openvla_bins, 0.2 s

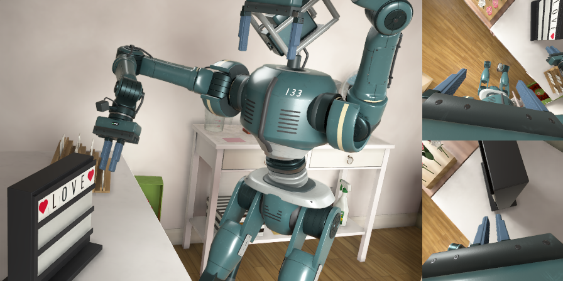R -263 65 1211, -21 95 -22, -96 -17 22, 15. L 118 -194 1011, -11 95 28, -79 -26 56, 110. Base. Camera 637, 11 -95 -28

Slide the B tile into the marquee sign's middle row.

123 122 164 131 170 121 35 128 128 128 128 128 128 255 128 128 128
